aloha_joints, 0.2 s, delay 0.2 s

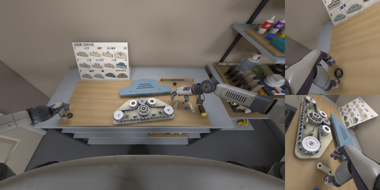R joints 57 61 -82 97 94 -38 -37, 508 -246 73, 0 0 -100, 48 88 0, 62, tips 15 8 124, 24 85 126, 6 86 125, -10 40 66, -21 39 59. L joints 62 88 -104 110 21 -39 91, 421 493 55, 0 0 -100, -91 -42 0, 48, tips 15 -15 124, 24 -78 125, 6 -78 125, -10 -40 67, -21 -39 59. Torso joints 755. Base. Head 0 54. Camera 123 0 676, 58 0 -81, 0 -100 0
[1.074, 1.531, -1.814, 1.918, 0.365, -0.685, 1.588, 0.50, 0.015, -0.015, 0.124, 0.024, -0.078, 0.125, 0.006, -0.078, 0.125, -0.010, -0.040, 0.067, -0.021, -0.039, 0.059, 0.992, 1.072, -1.435, 1.696, 1.638, -0.672, -0.650, 0.65, 0.015, 0.008, 0.124, 0.024, 0.085, 0.126, 0.006, 0.086, 0.125, -0.010, 0.040, 0.066, -0.021, 0.039, 0.059, 0.755, 0.000, 0.000, 0.000, -0.001, 0.951]

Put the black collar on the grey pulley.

[1.021, 1.474, -1.830, 1.855, 0.272, -0.656, 1.691, 0.50, 0.014, -0.015, 0.124, 0.024, -0.078, 0.125, 0.007, -0.078, 0.125, -0.010, -0.040, 0.067, -0.021, -0.039, 0.059, 0.992, 1.072, -1.435, 1.696, 1.638, -0.671, -0.650, 0.65, 0.015, 0.008, 0.124, 0.024, 0.085, 0.126, 0.006, 0.086, 0.125, -0.010, 0.040, 0.066, -0.021, 0.040, 0.059, 0.755, 0.000, 0.000, 0.000, -0.003, 0.950]
